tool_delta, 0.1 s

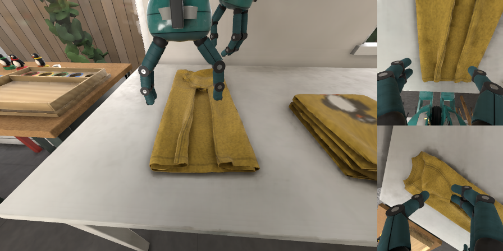R 97 86 452, -12 98 17, 55 21 -81, 42, tips 0 -30 145, 12 29 146, -12 29 147. L -9 123 228, 4 99 -10, 100 -4 -1, 112, tips 0 65 146, 12 -64 147, -12 -64 146. Base. Head 3 42. Camera 214, 0 67 74, 100 0 0

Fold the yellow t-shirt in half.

R504502502498500515501t500500500i500500500m500500500 L500521515504496503501i500500500m500500500 B500500500
